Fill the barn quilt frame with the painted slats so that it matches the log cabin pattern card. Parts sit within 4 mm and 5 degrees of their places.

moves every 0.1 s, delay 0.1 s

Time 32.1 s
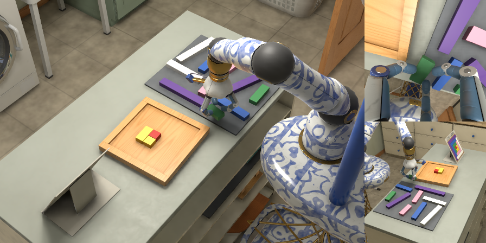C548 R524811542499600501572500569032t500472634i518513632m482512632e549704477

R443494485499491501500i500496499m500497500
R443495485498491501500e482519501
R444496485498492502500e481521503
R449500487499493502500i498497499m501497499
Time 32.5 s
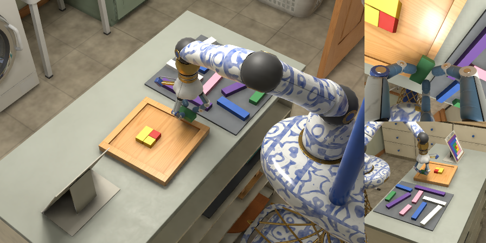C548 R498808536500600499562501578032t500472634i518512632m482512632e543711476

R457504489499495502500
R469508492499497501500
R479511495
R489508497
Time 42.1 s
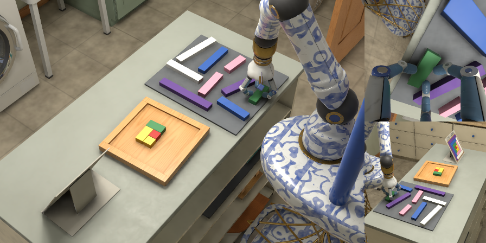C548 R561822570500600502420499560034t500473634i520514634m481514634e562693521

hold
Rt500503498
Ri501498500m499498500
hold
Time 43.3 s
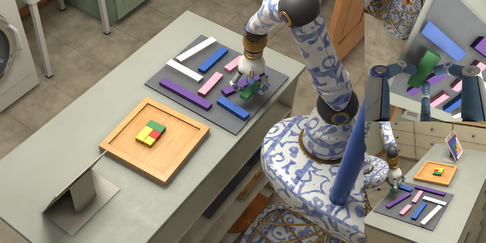C548 R550810563500600501420500560036t500473633i522514632m479514632e567689509

R450497464499499499500
R450497464
R449497464499498500500e485510476
R450497465e484512477
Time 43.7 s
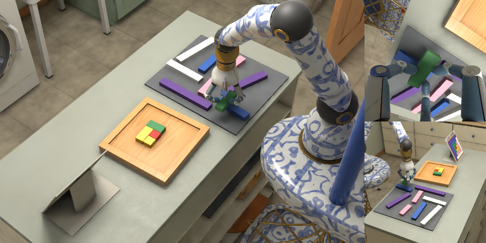C548 R528809549502600501419501558036t500473633i522514632m479514632e561691499

R450497464499498500500
R450497465
R450498465498499500500
R450498464
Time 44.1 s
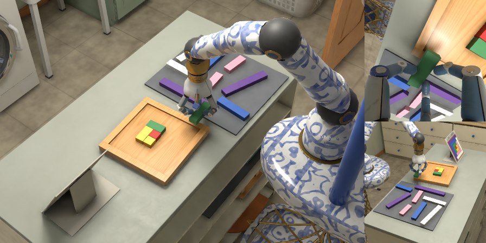C548 R507808535503600500418502557036t500473633i522514632m479514632e554696490

R451498465499499501500e481520484
R456501469e481522485
R462505474
R472510481499500500500
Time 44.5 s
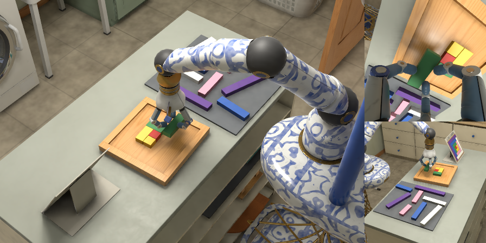C548 R487808522503600499417503556036t500473633i522514632m479514632e546705484

R481512487
R490508494
R497503499
hold
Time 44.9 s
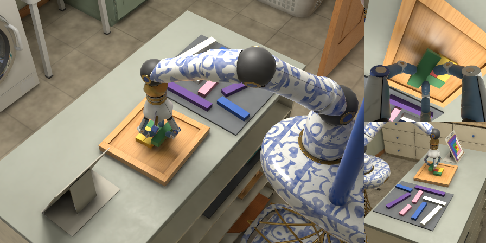C548 R479811518504600498417504556036t500473633i522514632m479514632e541711482

hold
R500500500500500501500
hold
R501502501
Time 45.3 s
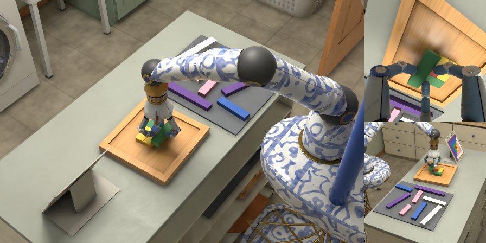C548 R479812518503600498417503556036t500473633i522514632m479514632e541711482

R500506501501500500500
R500510501502500499500
R499511501
R499510501
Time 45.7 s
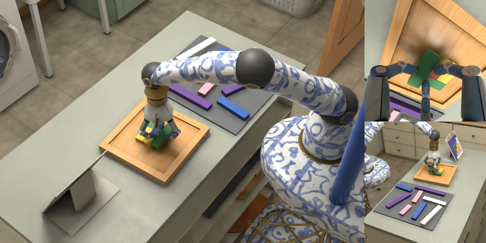C548 R480815518503600500417503556036t500473633i522514632m479514632e540712482

R498508502
hold
R499501500
hold
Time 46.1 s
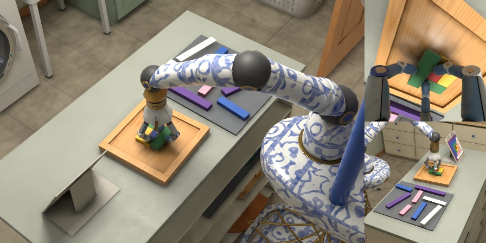C548 R479817519503600500417503556036t500473633i522513632m479513632e538714482

hold
R500500500t500502499i500499500m499499500
Rt500501500i500501500m500501500
Rt500499500i501501500m499501500
Rt500498500i502501500m498501500
Rt500497500i503501500m497501500
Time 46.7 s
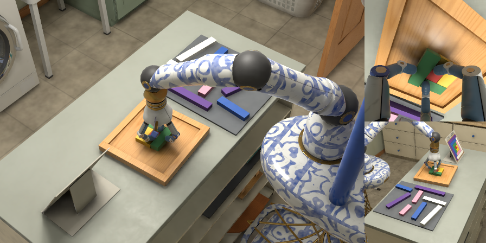C548 R479817519503600500417503556038t500472633i522514632m478514632e538714482

Rt500497500i504501500m496502500
hold
Rm497501500
hold
hold
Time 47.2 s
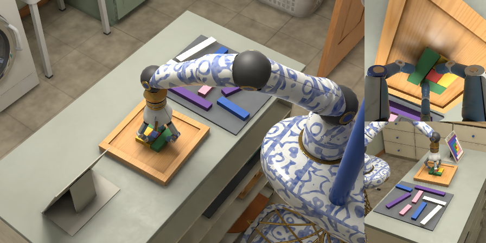C548 R479817519503600500417503556046t500469633i527515632m474516632e538714482

R505491507t500499500i501501500m499500500
R511483516
R519482529500501501500
R526488540500503501500e509485515
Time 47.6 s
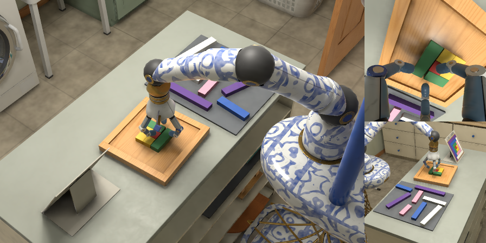C548 R482813523503600500417503556048t500468633i527516632m473516632e540711483

R531494549500504500500e506488518
R534498553501504500500
R535499555501504500500
R535499554501504500500
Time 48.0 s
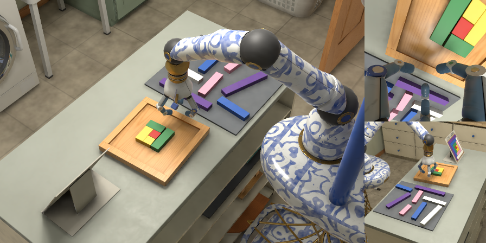C548 R496811543502600500420501560048t500468633i528516632m473516632e544705491

R535499554501504500500
R535499554501504500500e502497528
R535498555500504500500e501500529
R535499554500504500500e501502531
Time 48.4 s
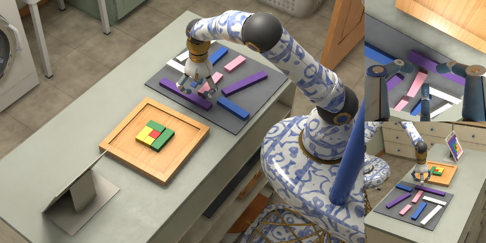C548 R512810565501600501424501565048t500468633i528516632m472516632e546703503

R535499554501504501500e501502532
R535499554501504501500e502504533
R535499554501504500500
R534499554501504500500
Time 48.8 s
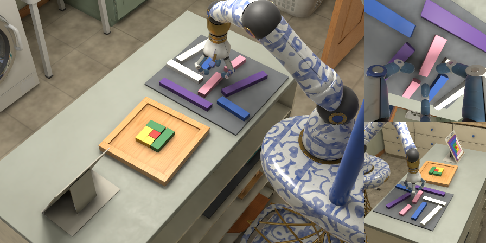C548 R526810584500600501427500568048t500468633i528516632m472516632e547704517

R531502549501503500500
R527506542
R520510531
R513512520
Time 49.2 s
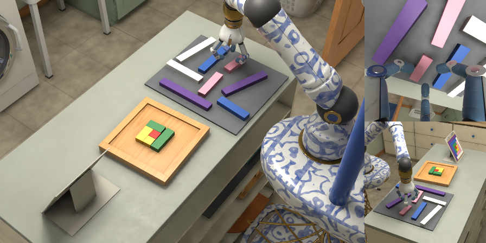C548 R541812605501600501430500571048t500468633i528516632m472516632e549708532

R506509509
R502503503
hold
hold
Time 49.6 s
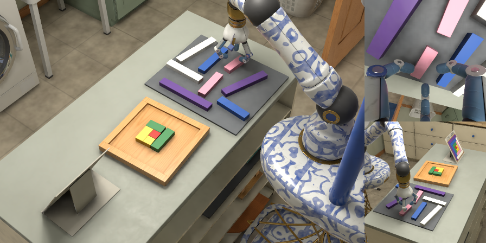C548 R544815609501600501430500571048t500468633i528516632m472516632e550710537

R499505500e496504500
R499510500e495506502
R499513500e495507504
R500513500499500501500e497507505
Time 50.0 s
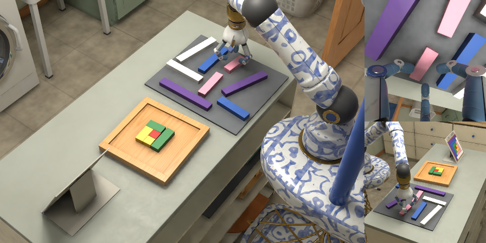C548 R543817609501600501430500571048t500468633i528516632m472516632e549712538

R500512500e498506505
R499509500
hold
R500501500
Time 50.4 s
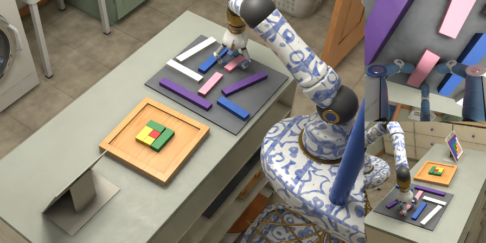C548 R543822609500600500430500571048t500468633i528516632m472516632e548714540

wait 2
Rt500502500i498498500m502499500
Rt500508500i493496500m507496500
Rt500511500i490494500m510494500
Rt500506500i490494500m510494500
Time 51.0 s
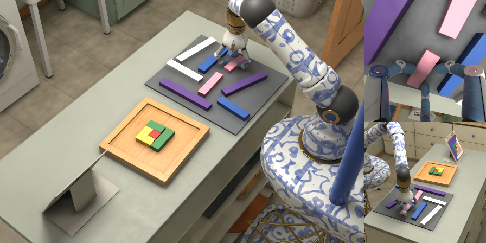C548 R543822609500600501430500571039t500473633i524514632m476514633e547714540

Rt500501499i500499499m500499499
Rt500502497i501498497m499498497
Ri502498498
Rm499498499
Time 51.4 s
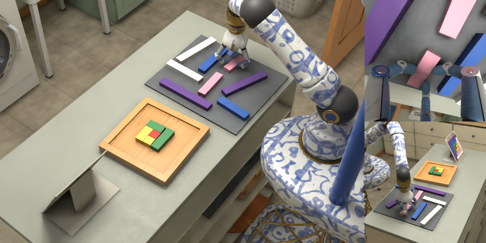C548 R543822609500600500430500571035t500473633i521513632m479514632e547714540

Rt500503499m499498500
hold
hold
R499490498
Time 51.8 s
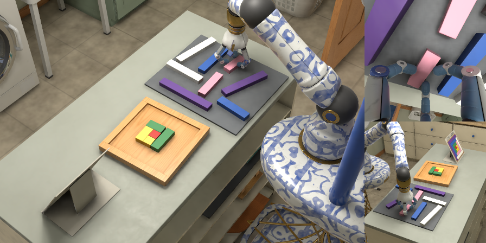C548 R543822609500600500430500571036t500473633i521513632m479513632e547714540

R497480495
R491473486500496500500
R483474475500491499500
R474481462500483499500
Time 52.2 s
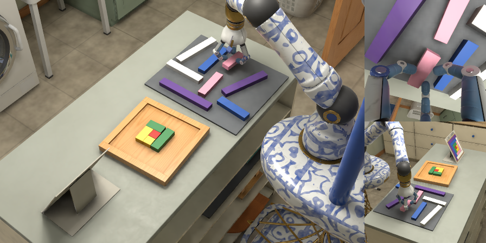C548 R541814605500600501427499568036t500473633i521513632m479513632e549710536

R467490453500476499500e501484466
R464496448500472499500e500487466
R464498448500471499500e501490468
R464498447500471499500e502491471
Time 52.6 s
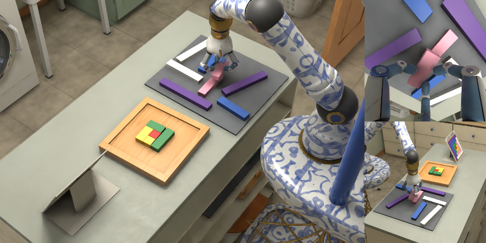C548 R526810586501600502408500540036t500473633i521513632m479513632e549703522

R464497448500471499500e502493474
R464497447499471499500e501495476
R464498448499471500500e500498477
R464498448500471500500
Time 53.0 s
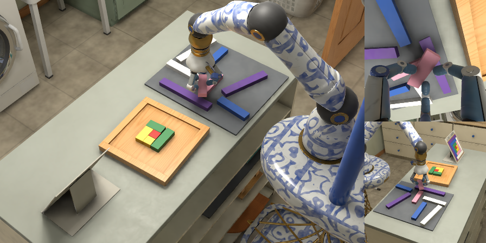C548 R510809565501600502400501498036t500473633i521513632m479513632e549700511

R463498448500471499500
R464497448500471499500
R464498448499471499500
R464497448499471499500
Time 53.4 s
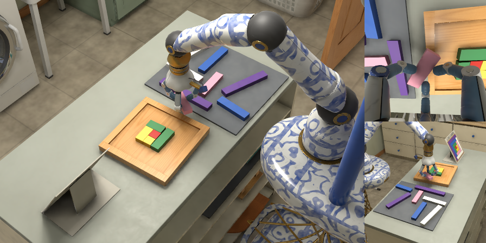C548 R493808544502600503410503457036t500473633i521513632m479513632e548701502

R463497448500471499500e490510482
R464498448500471500500e488513482
R465499449499473500500e487515484
R468501454499482500500
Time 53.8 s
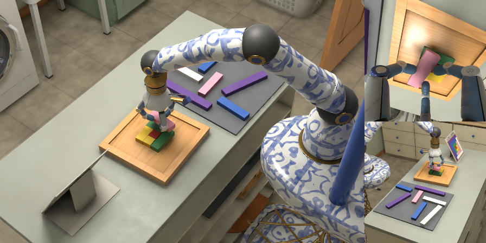C548 R477807523502600504435504424036t500473633i521513632m479513632e544705495

R472505460
R479510470500498501500
R487512480
R494508491
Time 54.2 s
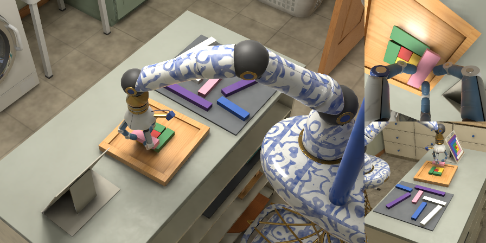C548 R466810508502600504445504417036t500473633i521513632m479513632e538712490

R498503498
hold
hold
R500504501499501500500
